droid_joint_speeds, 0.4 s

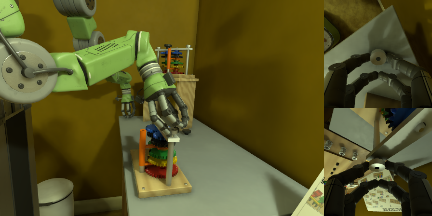R joints -37 -57 69 100 15 -138 41, 345 -175 192, 34 -46 -82, 81 59 0, 22, tips 18 -20 146, 18 18 146, -18 6 142, -18 -6 142. L joints 63 34 12 36 42 -103 -161, 363 651 20, 13 -11 -98, 63 78 0, 23, tips 19 19 146, 18 -19 146, -18 -5 142, -18 7 142. Torso joints 783. Base. Camera 146 -605 335, 33 92 -20, 94 -33 5

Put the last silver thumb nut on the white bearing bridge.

[0.00, 0.00, 0.00, 0.00, 0.00, 0.00, -0.01, 0.94, 0.000, 0.000, 0.000, 0.000, 0.000, 0.000, 0.000, 0.000, 0.000, 0.000, 0.000, 0.000, -0.07, -0.53, 0.46, 0.53, 0.33, -0.65, 0.36, 0.94, 0.000, 0.000, 0.000, 0.000, 0.000, 0.000, 0.000, 0.000, 0.000, 0.000, 0.000, 0.000, 0.000, 0.000, 0.000, 0.000]
